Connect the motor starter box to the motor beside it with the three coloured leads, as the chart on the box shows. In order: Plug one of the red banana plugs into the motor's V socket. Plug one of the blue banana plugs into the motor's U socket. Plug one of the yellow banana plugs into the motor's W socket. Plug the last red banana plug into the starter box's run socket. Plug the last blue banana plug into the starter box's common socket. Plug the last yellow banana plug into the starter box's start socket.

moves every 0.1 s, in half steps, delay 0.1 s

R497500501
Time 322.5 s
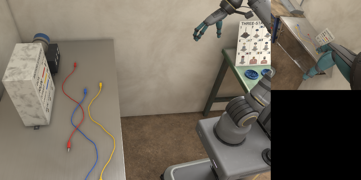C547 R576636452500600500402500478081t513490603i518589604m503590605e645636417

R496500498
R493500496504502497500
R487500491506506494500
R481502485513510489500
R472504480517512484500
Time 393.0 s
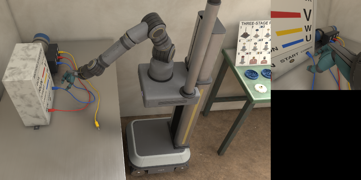C547 R420714456447576462442500582027t513512605i512567606m505537562e523637473

R546500456500452500500
R549502456498454499500
R546504456498454499500
R546504456498452499500
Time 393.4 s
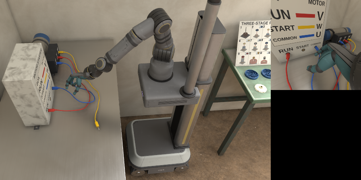C547 R429714447460576448421501561027t513512605i512567606m505537562e529633476

R543504457500452500500
R545508458499452502500
R545514458499452502500
R545518458497452501500
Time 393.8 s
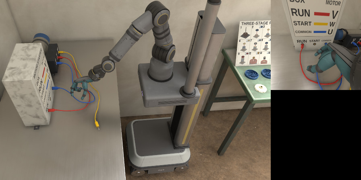C547 R437716439477576439407501536027t513512605i512567606m505537562e526630487

R545522458498452499500
R547524459498450499500
R547526459498450499500
R547526459498452499500
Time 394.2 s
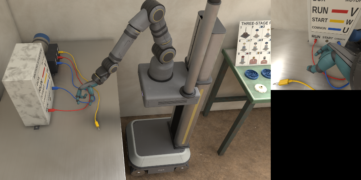C547 R446720432495575434400500508027t513512605i512567606m505537562e522631492

R544528460497452501500
R535530464497452501500
R526532473498454499500
R514528482498462499500e453526507
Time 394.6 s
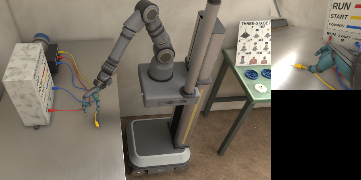C547 R455725425514575435402500478027t513512605i512567606m505537562e515633495

R507522490500472500500
R502514496500484500500
hold
hold
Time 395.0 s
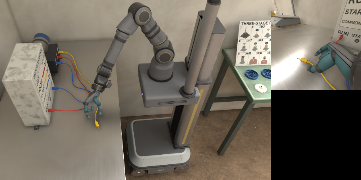C547 R457729422527574439408500460027t513512605i512567606m505537562e508637496

hold
R506500489500498500500t500503500i500497500
R510502478t500505500i500495500
R514508465500496500500t500505500i500495500
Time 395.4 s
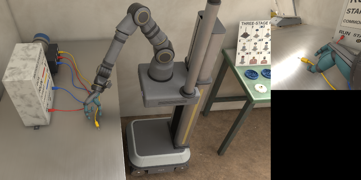C547 R457729421528574439409500459026t513513605i512566606m505537562e507638496

R515516463t500505500i500494500
R513518471t500505500i500494500
R508518486t500504500i500494500
R503512495499498502500t500505500i500494500
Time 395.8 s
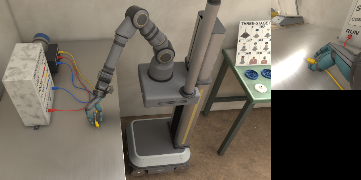C547 R460732415529574440409500458016t513519605i512559606m505537562e505639493

Rt500505500i501493500
R500504500t500505500i501493500
R499502502t500505500i501493500
Rt500505500i501493500
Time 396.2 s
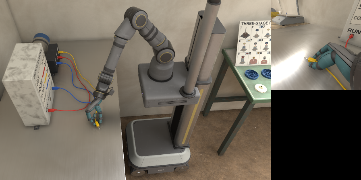C547 R460733414529574440410500457007t513524605i513551606m505537562e504640492

Rt500505500i501493500
Rt500506498i501493497
R499500502t501515494i502485493m500500498
Rt502523490i504478488m500500497
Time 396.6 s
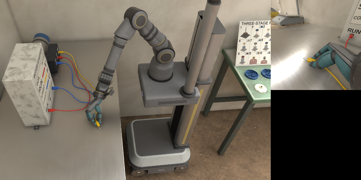C547 R460734414528574440410500457003t513526605i514547606m505537562e504640492

Rt503525489i505477488
Rm500500497
R499498502500502500500t503524490
R499496502499506497500m500500497
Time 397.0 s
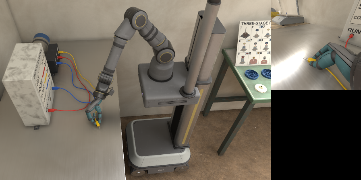C547 R460734414528574440410500457002t513528604i514547605m505537559e504640492

R501492503498512495500
R501486503497522494500
R500478504496532491500m500500498
R496472507494538490500
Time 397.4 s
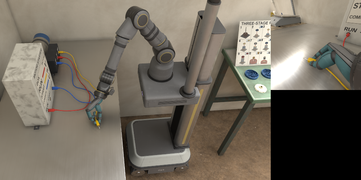C547 R460732415525573436406502466002t513527604i514547605m505537556e506639491

R489470512495540488500
R481468519493542487500m500500498
R474466523493544487500
R471464525493544487500
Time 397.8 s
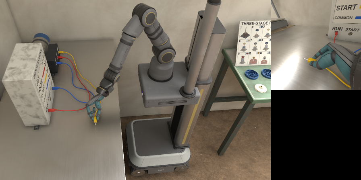C547 R458727417513569429401508490002t513527604i514547605m505537554e513635490

R468464526495542488500
R466468530495542488500
R465472531493542487500
R462478532493544487500
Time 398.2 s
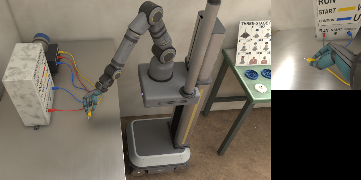C547 R452721421498566425403516516002t513527604i514547605m505537553e520632489

R460486533493544487500
R457492534495544488500
R456498536495544488500
R456500536495544488500
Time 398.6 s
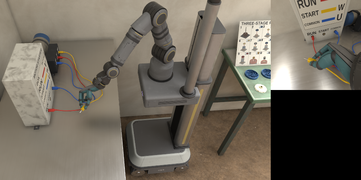C547 R444718427483563425412525540002t513527604i514547605m505537553e524631486

R456500536493544487500
R454498535493544487500
R455494533492544489500e550546389
R454488532494544490500e548560389
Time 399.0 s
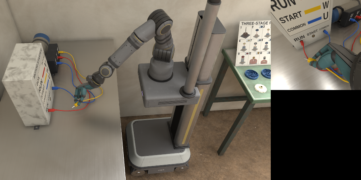C547 R436719433469563429428534561002t513527604i514547605m505537553e529634474

R455490533494544490500e533568400
R457496534494544490500
R458504532494544490500
R458512532495544488500
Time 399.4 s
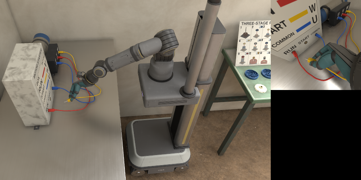C547 R428718439455562436449541576002t513527604i514547605m505537553e535645456

R458516532495544488500
R460518524495544488500
R464518517493544487500
R466516509494540490500
